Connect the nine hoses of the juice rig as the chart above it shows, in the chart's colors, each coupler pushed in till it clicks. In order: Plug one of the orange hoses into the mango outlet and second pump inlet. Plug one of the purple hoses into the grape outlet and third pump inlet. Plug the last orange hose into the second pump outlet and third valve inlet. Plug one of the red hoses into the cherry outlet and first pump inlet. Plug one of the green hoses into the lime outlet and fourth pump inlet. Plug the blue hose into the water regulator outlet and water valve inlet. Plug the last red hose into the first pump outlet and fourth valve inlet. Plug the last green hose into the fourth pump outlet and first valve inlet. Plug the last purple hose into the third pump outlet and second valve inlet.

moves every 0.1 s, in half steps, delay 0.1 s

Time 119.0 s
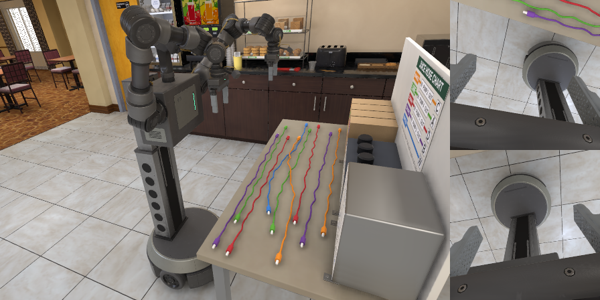C528 R490594518500600500464500407110e432511482 L562592622500600500464500407110e512526660

hold
E502510
E508531
E513554
E515562
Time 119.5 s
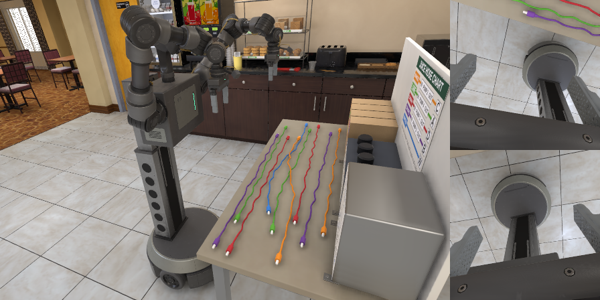C528 R490594518500600500464500407110e432511482 L562592622500600500464500407110e512526660

E512548
hold
hold
hold
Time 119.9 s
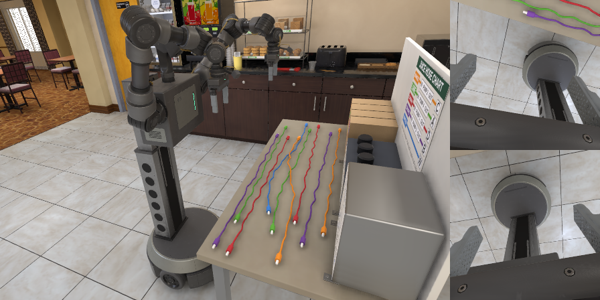C528 R490594518500600500464500407110e432511482 L562592622500600500464500407110e512526660

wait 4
R500496500 L500496500
R500486500e500486500 L500486500e500486500
R500476500e500474500 L500474500e500474500
R498464501e502462499 L498464501e501464502
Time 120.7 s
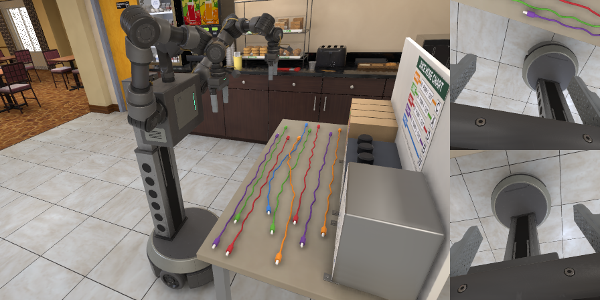C528 R490593518500600500464500407110e432510482 L562591622500600500464500407110e512525660

R498458501e500458500 L498458501e500458500
R500446500e496454501 L500448500e499452496
R500446500e496454501 L500444500e498450494
R500446500e496454501 L499446498e498452494
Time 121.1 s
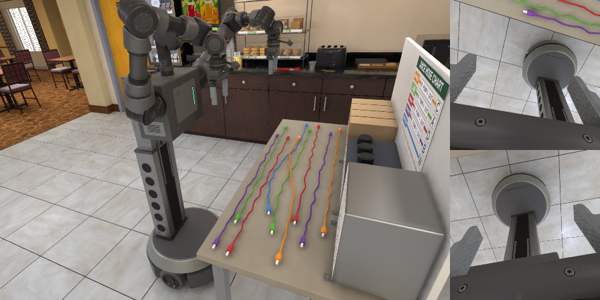C528 R490584518500600500464500407110e432502482 L562582622500600500464500407110e512517659

R499456498e500456500 L499456498e500456500
R499458498e500456500 L500458500e500458500
R500458500e500456500 L501458502e500456500
R501456502e500456500 L500456500e500454500
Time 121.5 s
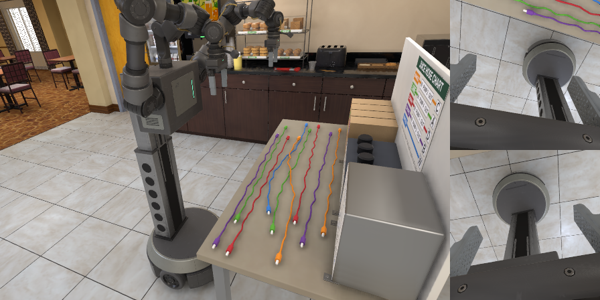C528 R490575518500600500464500407110e431493482 L562572622500600500464500407110e511507659

R500454500e500456500 L500456500e500456500
R500456500e500456500 L499456498e501456502
R500454500e500454500 L500454500e500454500
R500458500e502454499 L500456500e501454502
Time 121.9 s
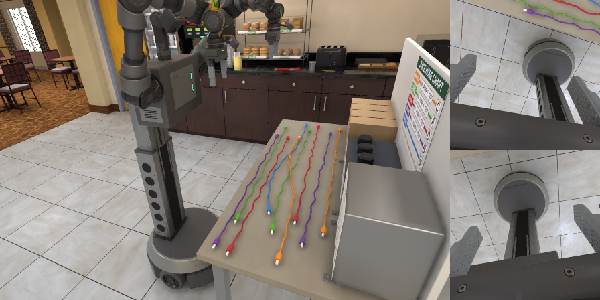C528 R490566518500600500464500407110e431484483 L562563622500600500464500407110e511498659

R500456500e502456499 L500456500e501456502
R500454500e500454500 L500454500e500456500
R500452500e498454501 L498452501e500454500
R499454498e500454500 L498454501e500454500
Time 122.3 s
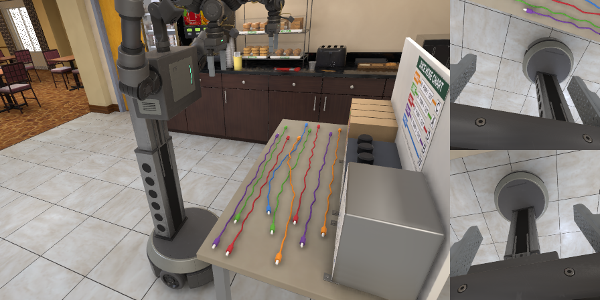C528 R490557518500600500464500407110e431475483 L562554622500600500464500407110e511489659

R497454499e500454500 L497454499e500454500
R498456501e500454500 L500456500e500454500
R500454500e500454500 L500454500e500454500
R500456500e502454499 L500456500e500454500
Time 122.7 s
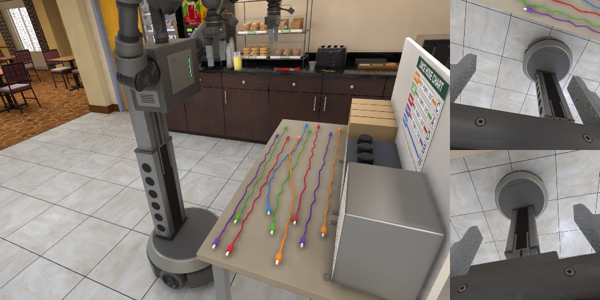C528 R490547518500600500464500407110e431465483 L562545622500600500464500407110e511480659

R500456500e502456499 L500456500e501456502
R500462500e504458499 L500462500e503458503
R500468500e506460498 L500468500e505464507
R500480500e506472498 L500480500e504476505
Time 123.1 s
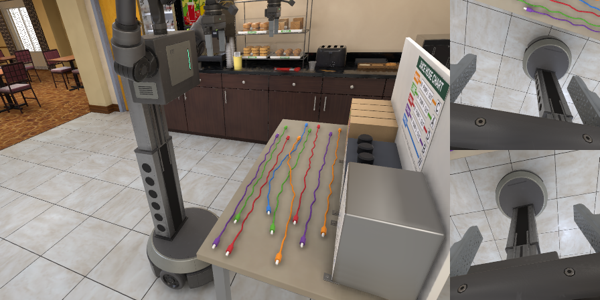C528 R490539518500600500464500407110e432456482 L562537622500600500464500407110e511471659

L500490500
hold
hold
hold
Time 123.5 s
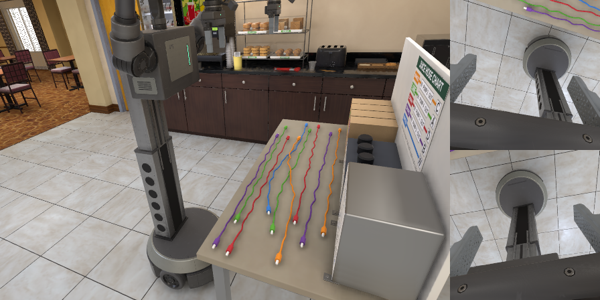C528 R490537518500600500464500407110e432453482 L562534622500600500464500407110e512468660

L499502498500504500500
L500510494498510501500
L501520487497516503500
L502530482493524505500
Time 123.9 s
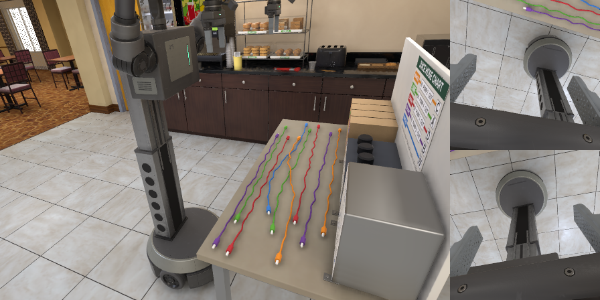C528 R490536518500600500464500407110e432453482 L562535621500600500461500408110e512469660

L501540476491530505500
L499548470489538504500e531534518
L497552465487544505500e535542519
L496558461484548504500e538548522
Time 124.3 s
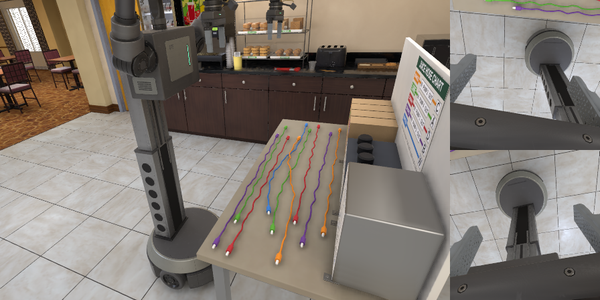C528 R490536518500600500464500407110e432453482 L562542617496600495444494418110e517473662

L495564455479552502500e537552522
L493566449476556499500e538558526
L492568445474556495500e538564526
L490568440471556492500e539568528
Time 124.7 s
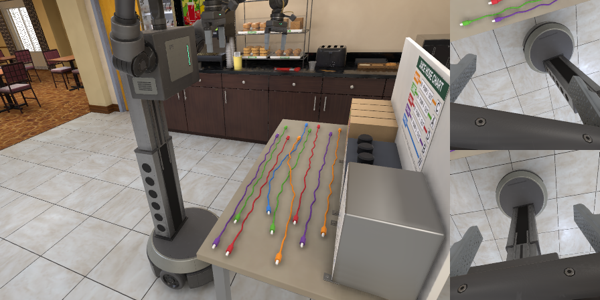C528 R490536518500600500464500407110e432453482 L561555608491598485419484444110e524483666

L489566433469554486500e535574529
L492560428466548479500e531578531
L494554423462542474500e527582532
L496544418458536469500e524586534
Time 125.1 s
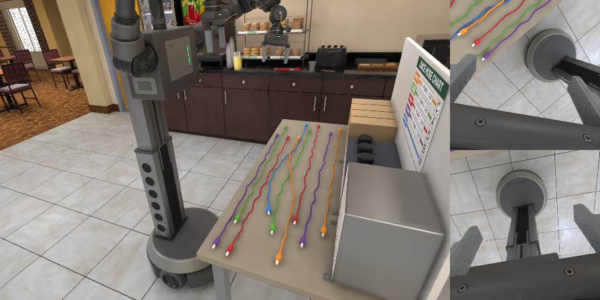C528 R490536518500600500464500407110e432453482 L559568595491595469403484480110e532497671

L498530417457528465500e519586533
L501516418453520462500e514590535
L502498422450512459500e507592536
L504480434450502459500e499592543
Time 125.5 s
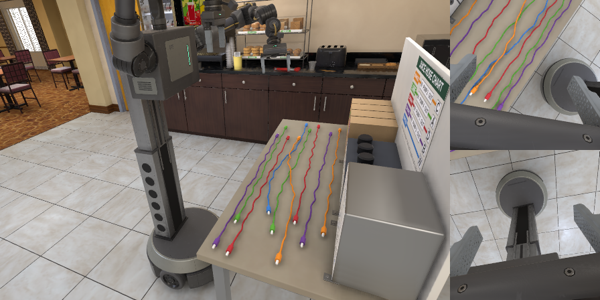C528 R490536518500600500464500407110e432453482 L559575579502583444400505503110e536514676

L507462446449494457500e492590546
L512446465449486457500e484586547
L516434485450478459500e478582547
L517428506451472463500e470578550
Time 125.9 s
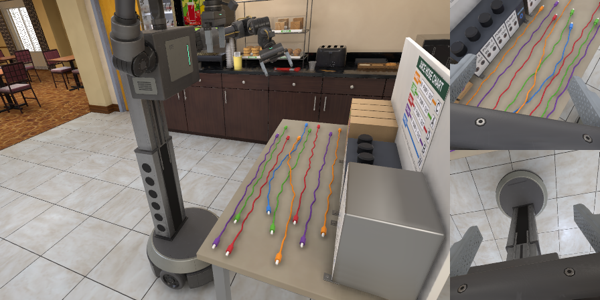C528 R490536518500600500464500407110e432453482 L560569568524556421406533495110e535531684

L518432523458466469500e472574543
L517444532463464476500e472570534
L514464531470466484500e479570519
L513488523476470492500e486574503
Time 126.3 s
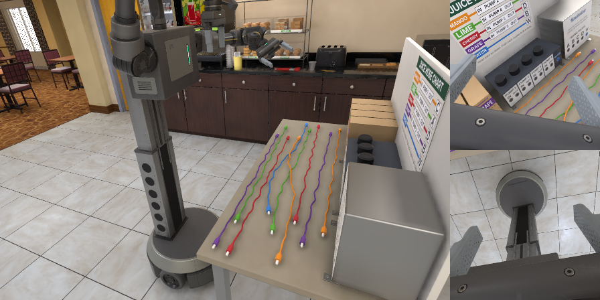C528 R490536518500600500464500407110e432453482 L564556571551524417419547465110e530545692

L509512512479472502500e494580490
L507534502483476511500e498590477
L505550496485478517500e495598465
L504564494486480520500e487604466
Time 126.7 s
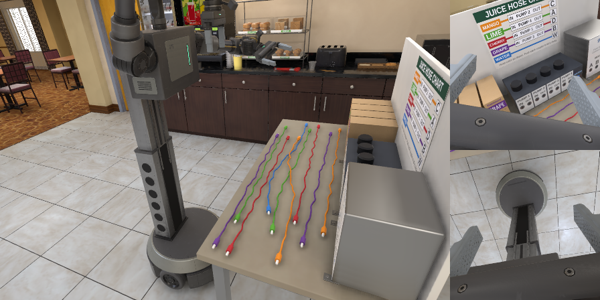C528 R490536518500600500464500407110e432453482 L566557574566513426428541444110e528560691

L502570499487478522500e479604467
L498576507489476526500e469606469
L498582516489474528500e457606472
L497588525490474530500e445602474
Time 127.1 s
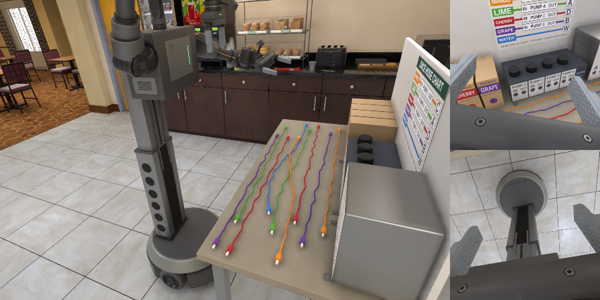C528 R490536518500600500464500407110e432453482 L566571574574518435433525430110e524580685

L496592534493472531500e437598477
L492592540495470532500e432594479
L486596546497470531500
L480602553498470533500
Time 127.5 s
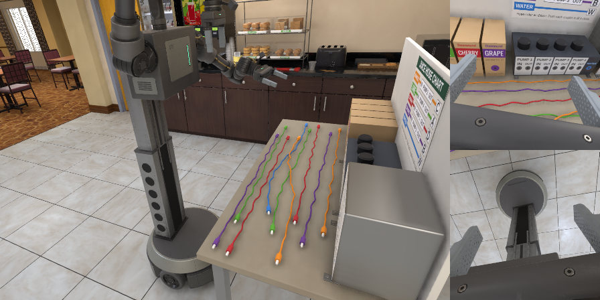C528 R490536518500600500464500407110e432453482 L565589580580531448443507418110e512599681

L475600557500470534500e417566491
L470596561502470533500e417558489
L462596564504470533500e411556487
L459592565505472530500e410548488
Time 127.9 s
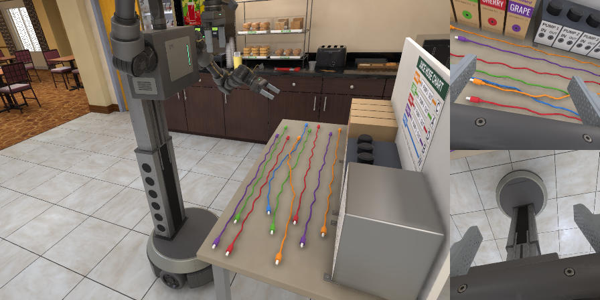C528 R490536518500600500464500407110e432453482 L560609591579549464461496408110e495613679

L455586567505472530500e413538491
L451582562507474529500e418528493
L447576561507476529500e421522494
L448568559508478527500e428518496
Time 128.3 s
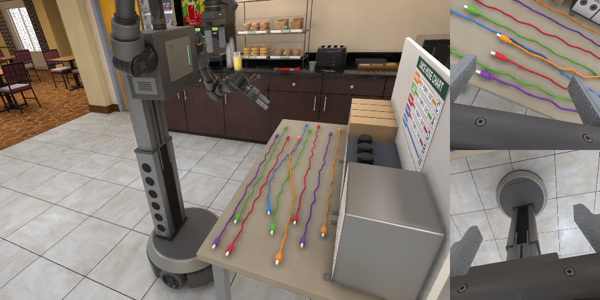C528 R490536518500600500464500407110e432453482 L551627604572567481480493402110e477621678

L447564557508480525500e433514498
L451554551506482521500e439510498
L452546547506484521500e445506498
L456538541505486518500e454502496
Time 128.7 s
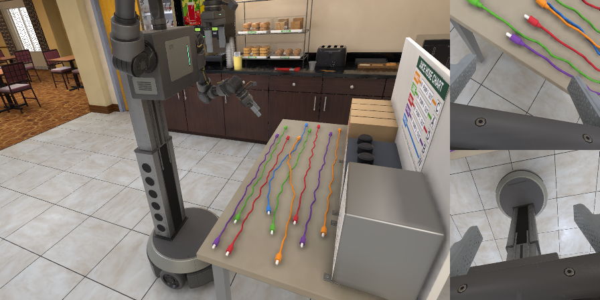C528 R490536518500600500464500407110e432453482 L541640616561579493495495400110e463624677

L462532534506488515500e461500498
L468526529504490511500e470500499
L476520522504492509500e478500500
L482514515503494507500e485500499
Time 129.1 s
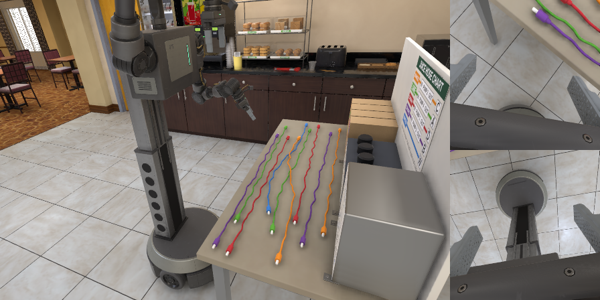C528 R490536518500600500464500407110e432453482 L533647623553585501504498400110e454624677

L490506508e493500498
hold
hold
hold
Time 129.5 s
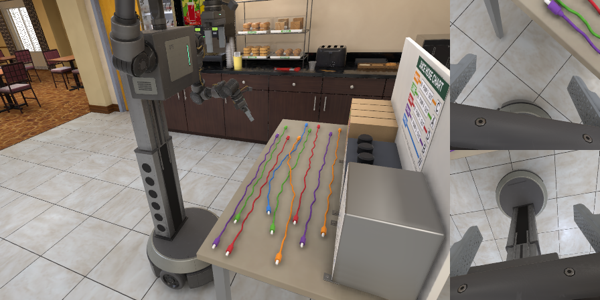C528 R490536518500600500464500407110e432453482 L530649625550587503507500400110e452624677

hold
R499500503
R500500504501502502500
R498502507501504502500
R498502511503508503500
R498504516503510503500
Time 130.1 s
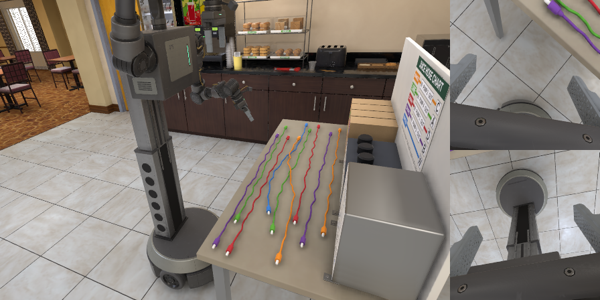C528 R490536518499600500463500407110e433453482 L530649625550587503507500400110e452624677

R499504520504512505500
R499506524503514507500e526510496
R496504529505516509500e531512492
R496504534505518509500e533514491
